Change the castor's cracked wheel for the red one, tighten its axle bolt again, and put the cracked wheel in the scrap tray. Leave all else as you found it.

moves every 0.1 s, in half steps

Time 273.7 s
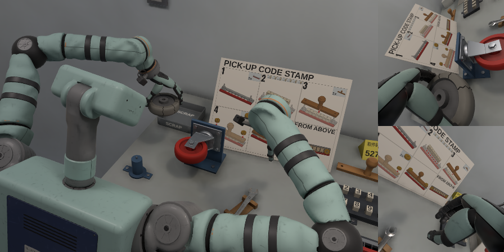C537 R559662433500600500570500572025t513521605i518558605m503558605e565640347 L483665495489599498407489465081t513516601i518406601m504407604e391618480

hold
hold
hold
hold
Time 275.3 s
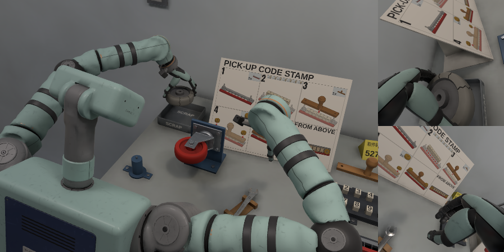C537 R559662433500600500570500572025t513521605i518558605m503558605e565639347 L496681530488599498407488464081t513516601i518406601m504407604e415637486

L514574549e552564498
L506558527
L501538509
L497516499
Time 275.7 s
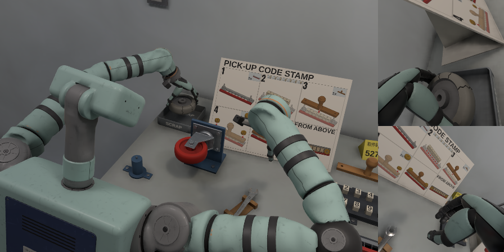C537 R559662433500600500570500572025t513521605i518558605m503558605e565640347 L498693536489599498407489464081t514516600i517406601m503408605e421647486

hold
Lt497488503i500511503m501510501
hold
hold
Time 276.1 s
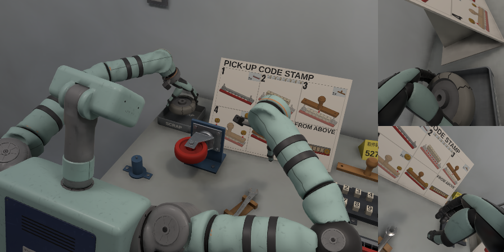C537 R559662433500600500570500572025t513521605i518558605m503558605e565640347 L498693536489599499407489464081t513516600i517407601m504408605e421647487

hold
L497496495
hold
hold
hold
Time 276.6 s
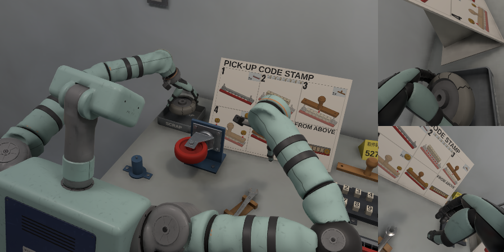C537 R559662433500600500570500572025t513521605i518558605m503558605e565640347 L498693536489599499407489464081t513516600i517407601m504408605e421647487

L495510496
L497526495502500499500
L497534495
L497534495
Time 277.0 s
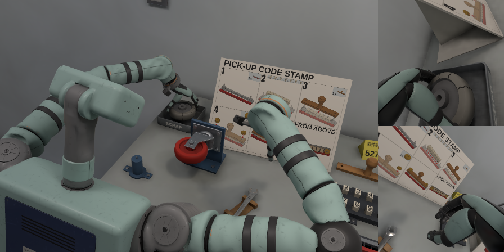C537 R559662433500600500570500572025t513521605i518558605m503558605e565640347 L498700535489599500407490464081t513516600i517407601m504408605e420650488

L495526496
L495514496
L495504496t497489502i500509503m501511501
hold
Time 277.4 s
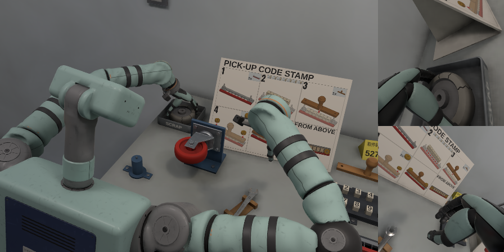C537 R559662433500600500570500572025t513521605i518558605m503558605e565640347 L498703535489599500407490464081t513516600i518407601m504408605e419652488

hold
L498496497t498492502i499507503m500509502
Lt500498501i500503501m500503501
L496496498t500501500i500501500m500500499
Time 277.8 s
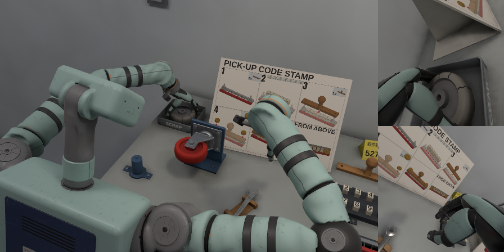C537 R559662433500600500570500572025t513521605i518558605m503558605e565640347 L498704535489599500407490464081t512516600i518405601m504407605e419652488

Lt500501499i500500499m500499499
Lt500502499i500499499m500498499
Lt498502499i500498499m500498499
Lt500505497i500493496m500494496
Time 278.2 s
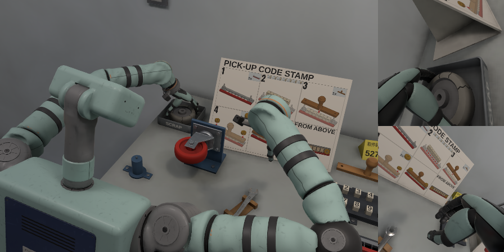C537 R559662433500600500570500572025t513521605i518558605m503558605e565640347 L498703535489599500407490464081t512519599i518403599m504404603e419652488

Lt500508495i500488492m500489492
Lt500506496i500491494m500491493
Lt499504497i500497498
L496494498t501501498
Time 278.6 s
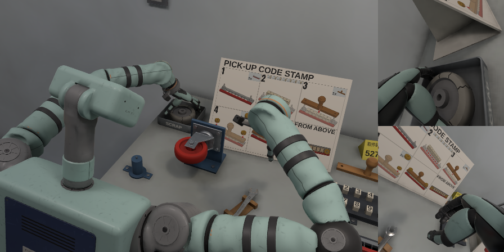C537 R559662433500600500570500572025t513521605i518558605m503558605e565640347 L498703535489599500407490464081t512526594i518394593m504394595e419652488

L496480498
L496464498
L498452497
L498442497
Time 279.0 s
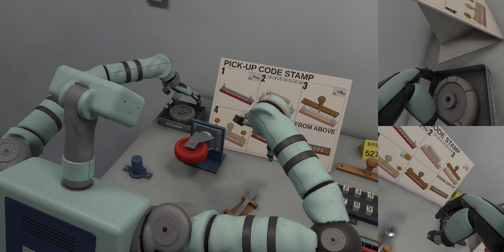C537 R559662433500600500570500572025t513521605i518558605m503558605e565640347 L498695535489599500407490464081t513526593i518395594m504394595e419649488

L495428496
L489416498502500499500e508462487
L465408495504500488500
L436406491506500474500
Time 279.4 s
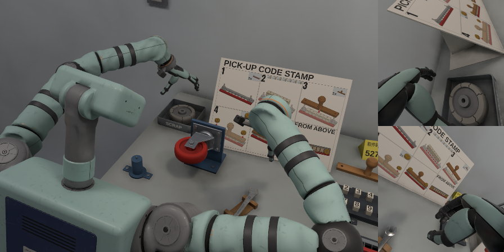C537 R560662433500600500570500572025t513521605i518558605m503558605e565639347 L494677535496600502407497464081t513526593i518395594m504394595e415640487

L416418490506500467500
L413434489506502467500
L434456492505502475500
L458474495503500483500
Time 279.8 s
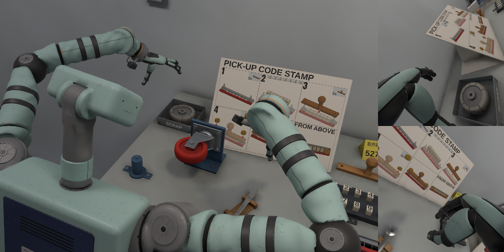C537 R559662433500600500570500572025t513521605i518558605m503558605e565639347 L479665533517598508408519465081t513526593i518395594m504394595e387635489

L481486496
hold
hold
hold
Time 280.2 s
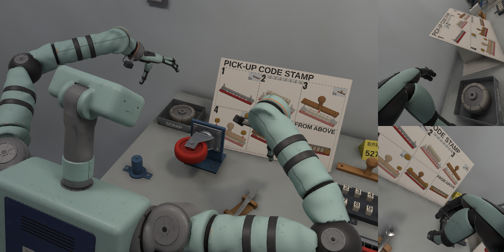C537 R559662433500600500570500572025t513521605i518558605m503558605e565639347 L477664533519598508409520465081t513526593i518395594m504394595e383635489

hold
hold
hold
hold
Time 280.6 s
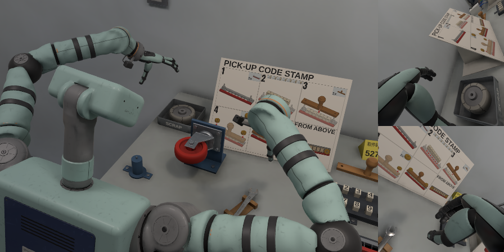C537 R559662433500600500570500572025t513521605i518558605m503558605e565639347 L477664533519598508409520465081t513526593i518395594m504394595e383635489

hold
hold
hold
hold
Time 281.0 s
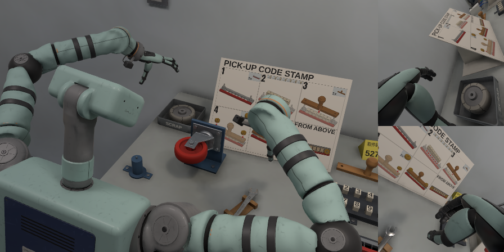C537 R559662433500600500570500572025t513521605i518558605m503558605e565639347 L477664533519598508409520465081t513526593i518395594m504394595e383635489

done
